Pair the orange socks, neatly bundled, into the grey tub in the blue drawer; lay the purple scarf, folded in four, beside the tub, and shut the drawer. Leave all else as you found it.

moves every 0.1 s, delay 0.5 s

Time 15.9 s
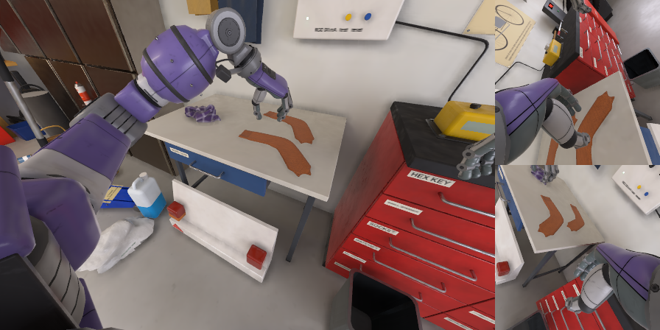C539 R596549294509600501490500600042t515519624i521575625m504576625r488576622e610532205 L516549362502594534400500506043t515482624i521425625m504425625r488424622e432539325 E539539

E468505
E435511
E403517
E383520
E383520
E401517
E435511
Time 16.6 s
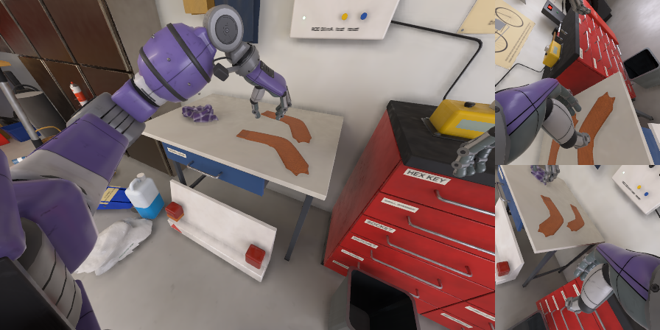C539 R594549297509600501487500599042t515519624i521575625m504576625r488576622e611532208 L512548363501594534400500504043t515482624i521425625m504425625r488424622e429538323 E538539

hold
hold
hold
hold
hold
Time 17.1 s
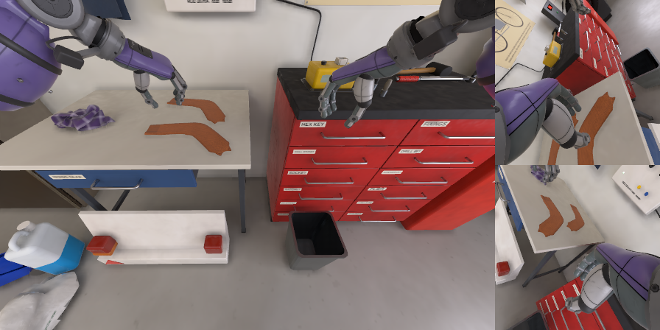C545 R545547336507600506438500579042t515519624i521575625m504576625r488576622e605530268 L441546350484594530412500452043t515482624i521425625m504425625r488424622e390536274 E507545

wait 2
B501501500
B501504499
B503508498
B504512497
B505516496
R499500501 B506519495
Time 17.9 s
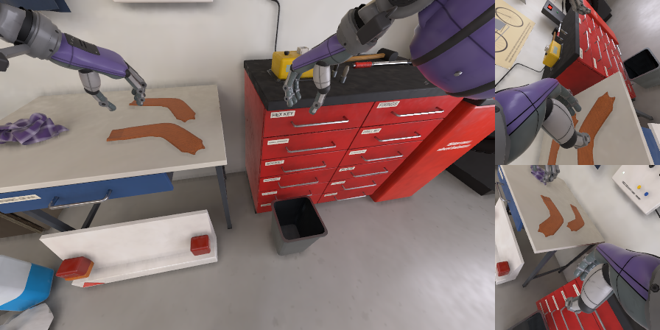C546 R532546341506600506429500571042t515519624i521575625m504576625r488576622e599530280 L427546343480594528418500442043t515482624i521425625m504425625r488424622e385536261 E500546

B508522494
B509524493
B510527492
B510530492
B511533492
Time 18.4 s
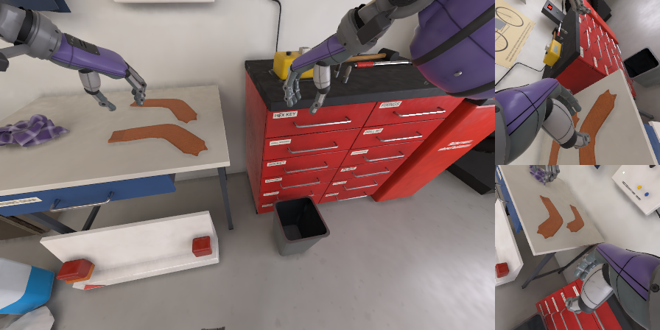C546 R532546341506600506429500571042t515519624i521575625m504576625r488576622e599530280 L427546343480594528418500442043t515482624i521425625m504425625r488424622e385536261 E500546

B512535491
R499500500 B513536490
B513537490
B514538490
B514540490
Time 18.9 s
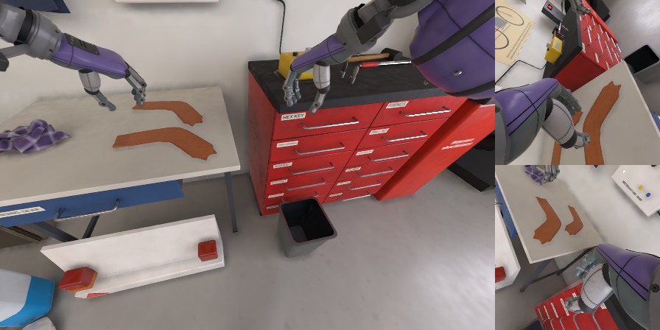C546 R532546341506600506429500571042t515519624i521575625m504576625r488576622e599530280 L427546343480594528418500442043t515482624i521425625m504425625r488424622e385536261 E500546

B514540489
B514540489
B514540489
L501500500 B514541490
B514540490
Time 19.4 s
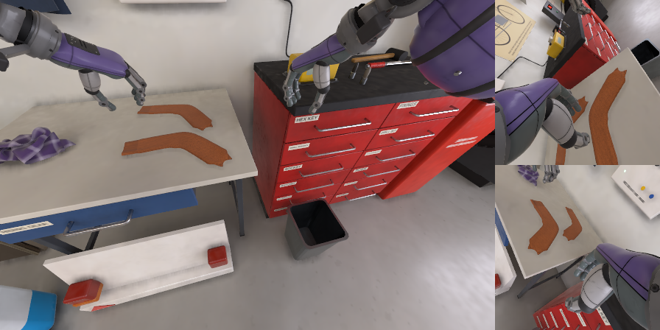C546 R532546341506600506429500571042t515519624i521575625m504576625r488576622e597530281 L427546343480594528418500442043t515482624i521425625m504425625r488424622e383536262 E500546

B514539490
B514538489
B513537490
B512535491
B511532492
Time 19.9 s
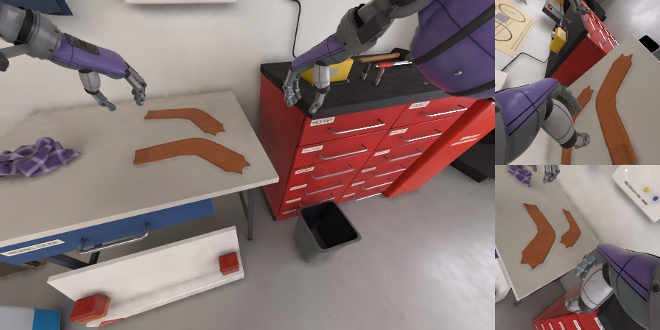C546 R532546341506600506429500571042t515519624i521575625m504576625r488576622e599530280 L427546343480594528418500442043t515482624i521425625m504425625r488424622e385536261 E500546

B511530492
B510528492
B508524493
B507521494
B506518496
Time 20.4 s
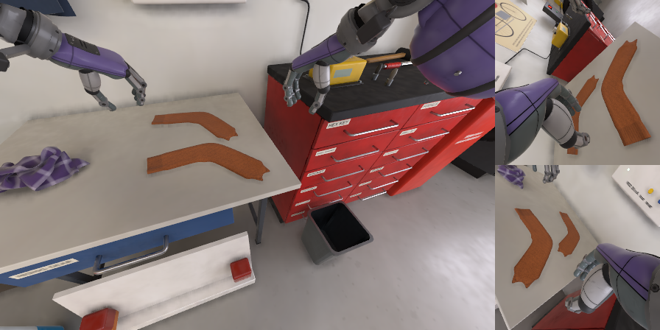C546 R532546341506600506429500571042t515519624i521575625m504576625r488576622e598530281 L427546343480594528418500442043t515482624i521425625m504425625r488424622e384536262 E500546

B505515496
B504512497
B503507498
B502504499
hold
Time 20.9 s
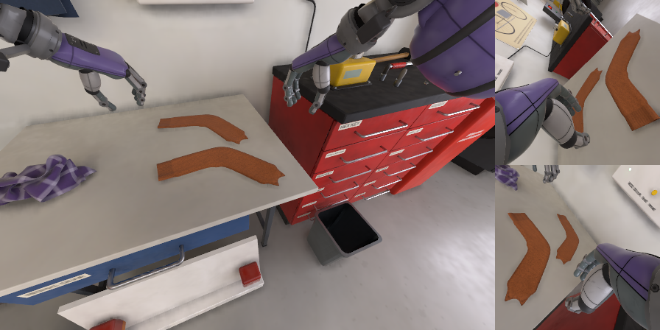C546 R532546341506600506429500571042t515519624i521575625m504576625r488576622e599530280 L427546343480594528418500442043t515482624i521425625m504425625r488424622e386536261 E500546

hold
hold
hold
R493506505 L499506508501500500500
R486513512 L498513518503501501500
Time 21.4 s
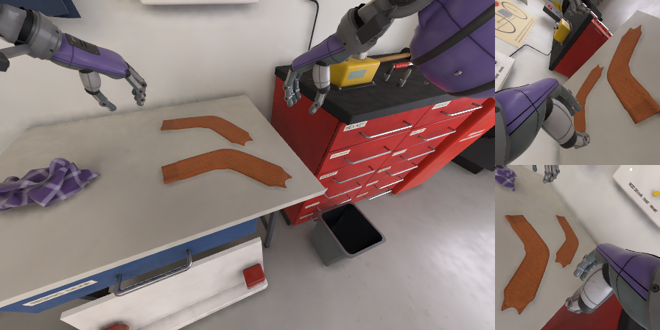C546 R532546341506600506429500571042t515519624i521575625m504576625r488576622e599530280 L427546343480594528418500442043t515482624i521425625m504425625r488424622e385536261 E500546

R477521519500499500500 L496521528504502501500
R472526523501499500500 L495526535506502502500
R469529525501499500500 L495529539507502502500
R468530526502499500500 L495530540507503502500
R467531527 L495531541507503502500
R467531527502499501500 L495531542508502502500
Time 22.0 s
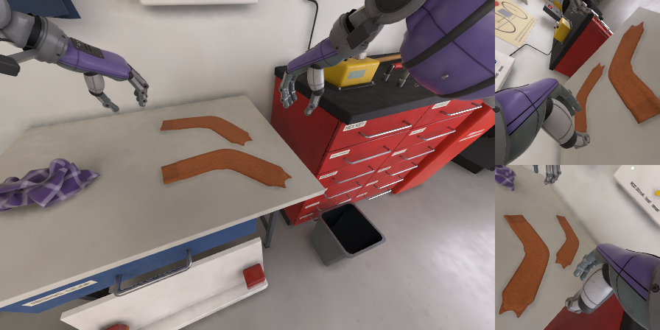C546 R529548343506600506429500571042t515519624i521575625m504576625r488576622e597531282 L426548346480593530418501443043t515482624i521425625m504425625r488424622e386537262 E500546

R466531527 L495531542508502502500
R467530526501499500500 L494531541508503503500
R468529526501499500500e461507511 L495530539507503503500
R471526524502499500500e464505508 L495526536507502502500
R477521519 L497520529506501502500
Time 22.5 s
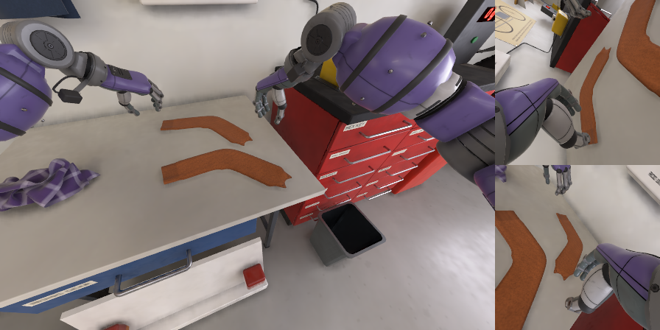C546 R511564357506600507428499569042t515519624i521575625m504576625r488576622e579538292 L423564368479589541415504447043t515482624i521425625m504425625r488424622e395545272 E500546

R484515513 L498514520504501501500
R492507507 L499507511
hold
L500499501501500501500
R500500500
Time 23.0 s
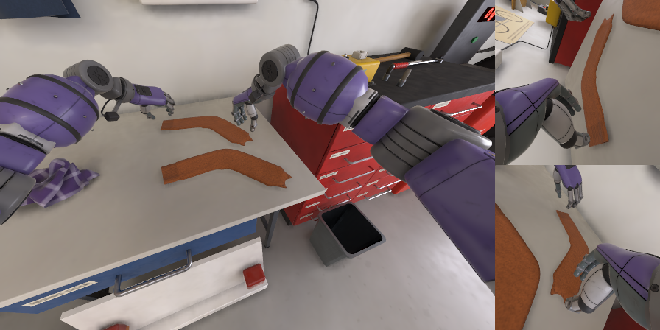C546 R497578369506600508427498568042t515519624i521575625m504576625r488576622e563541297 L421578387478583551413507451043t515482624i521425625m504425625r488424622e405549280 E500546

R500502501 L499502500
R500508503 L499508502
R499514505 L499514505
R499518507 L500519507
R499519507 L499520507
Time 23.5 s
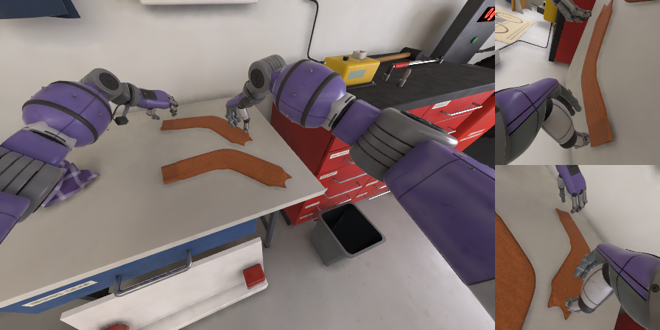C546 R492582373506599509426498568042t515519624i521575625m504576625r488576622e557543298 L420582393477580555412508453043t515482624i521425625m504425625r488424622e411550284 E500546

R499519507 L499519506500499500500
R499516505500499500500 L499515506
R499509503 L500509504
L500503501
Lt500499500
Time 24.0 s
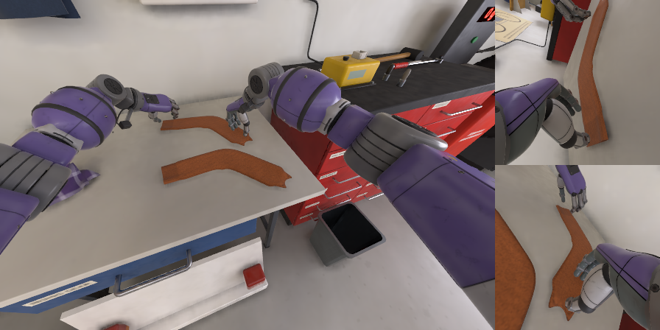C546 R492587375506599509426498568042t515519624i521575625m504576625r488576622e554545298 L420587394477580555412508453043t515482624i521425625m504425625r488424622e414550286 E500546

hold
hold
Lt501500500
R500502500 L500501500
R500503501 L500502500
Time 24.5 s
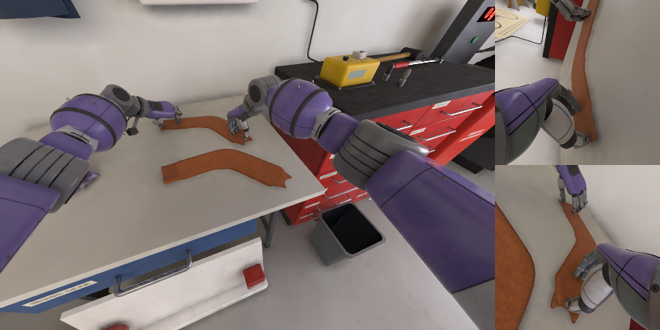C546 R492593377505599509426498567042t515518624i521575625m504576625r488576622e551547297 L419593397477580555413508452043t515482624i521425625m504425625r488424622e419550289 E500546

R500504500 L500503500
L500503501
Lt502500500
hold
Lt503500500
R500504501t500505500i500495500m500495500r500495500 Lt502495500i500505500m500505500r500505500
R499504502 L501503501500501499500t501495500
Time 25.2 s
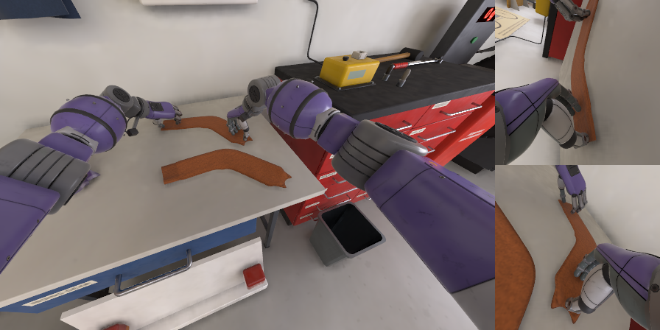C546 R492593377505599509426498567042t515518624i521575625m504576625r488576622e551547298 L419593397477580555413508452042t514481624i521425625m504425625r488424622e419551289 E500546

R498504503501500501500i500495500m500495500r500495500 L502503501i500505500m500505500r500505500
R498504503t501504500i500495500m500495500r500495500 L503503501501501498500t501496500i500505500m500505500r500505500
R499504502t501504500i500495500m500495500r500495500 Lt502496500i500505500m500505500r500505500
R499504502t501504500i500495500m500495500r500495500 L502503501501501498500t502496500i500505500m500505500r500505500
R498504503500500501500t501505500i500494500m500495500r500495500 L503503501501502498500t502496500i500506500m500505500r500505500
R498504503501500501500t501505500i500494500m500495500r500495500 L503503501501502498500t502496500i500506500m500505500r500505500
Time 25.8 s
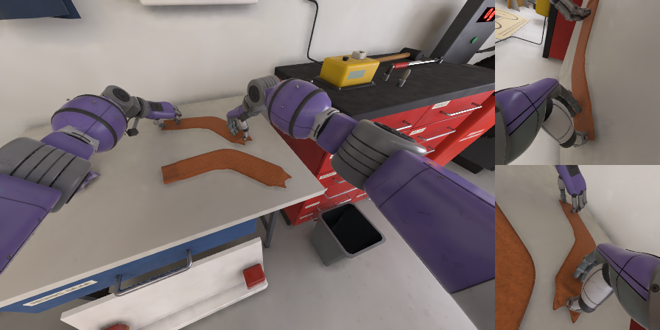C546 R491593377505599509426498567035t514521624i521571625m504572625r488571622e550547298 L420593397478580555412508453035t513478624i521428625m504429625r488428622e420550289 E500546

R498504503501500501500t501505500i500494500m500495500r500495500 L502503500501502498500t502496500i501506500m500505500r500505500
R499505502501500501500t501505500i500494500m500495500r500495500 L502503500501502497500t502496501i501506500m500505500r500505500
R498505502501500501500t501505500i500494500m500495500r500495500 L502503501501503497500t502496501i500506500m500505500r500505500
R498505502501500502500t501505500i500493500m500495500r500495500 L502504501501504496500t502495500i500507499m500505500r500505500
R498505503t501505500i500493499m500495500r500495500 L502504501502503496500t502493500i500507500m500505500r500505500
